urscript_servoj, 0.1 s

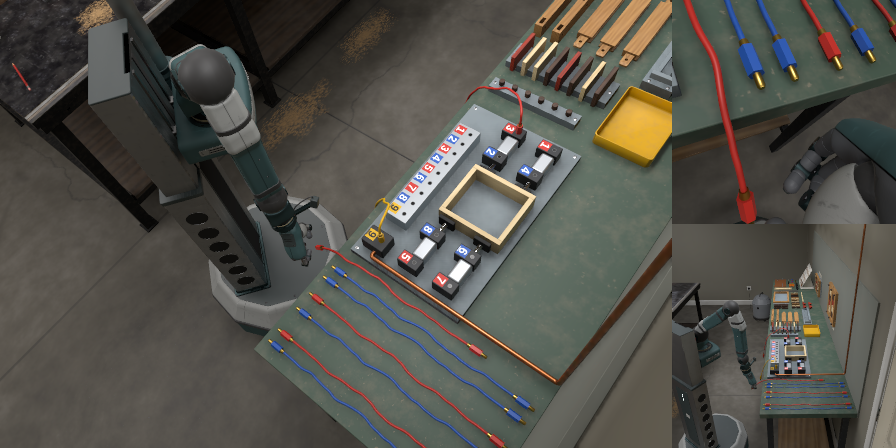R joints 72 44 134 -10 42, 197 -313 809, 29 40 -87, -29 -83 -48, 14, tips 17 27 106, 17 67 108, 6 43 74. Torso joints 694. Base. Camera 326 -1014 2100, -3 50 -87, 96 -22 -16
servoj([1.2559, 0.7686, 2.3459, -0.1672, 0.7304])
rq_move(219)
set_thumb([0.017, 0.027, 0.106])
set_index([0.017, 0.067, 0.108])
set_middle([0.006, 0.043, 0.074])
set_torso([0.694])
set_base([0.000, 0.000, 0.0000])

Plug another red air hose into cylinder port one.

servoj([1.2758, 0.7879, 2.3444, -0.1634, 0.8083])
rq_move(217)
set_thumb([0.017, 0.026, 0.106])
set_index([0.017, 0.068, 0.107])
set_middle([0.006, 0.043, 0.075])
set_base([0.000, 0.000, -0.0001])
